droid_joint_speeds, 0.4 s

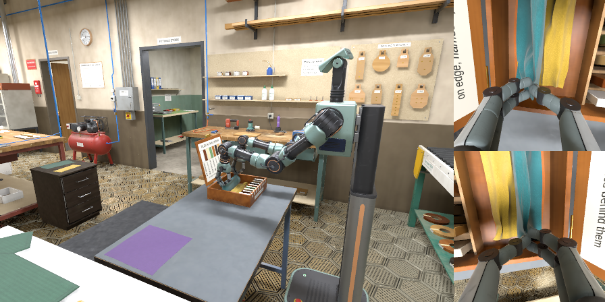R joints 39 -10 63 -2 -93 5, 645 -120 897, 15 12 -98, 99 0 15, 0, tips 0 -6 143, 12 5 145, -12 1 143. L joints 40 -13 61 -4 -92 7, 645 96 896, 15 -12 -98, -99 0 -15, 0, tips 0 8 143, 12 -4 145, -12 -5 145. Torso joints 766. Base. Camera -3 1382 1458, 42 -87 -24, -90 -43 0

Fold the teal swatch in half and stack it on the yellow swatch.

[-0.06, 0.00, -0.01, 0.01, -0.04, 0.01, 1.00, 0.000, 0.000, 0.000, 0.000, 0.000, 0.000, 0.000, 0.000, 0.000, -0.08, 0.00, 0.02, 0.00, -0.02, 0.00, 1.00, 0.000, 0.000, 0.000, 0.000, 0.000, 0.000, 0.000, 0.000, 0.000, 0.000, 0.000, 0.000, 0.000]
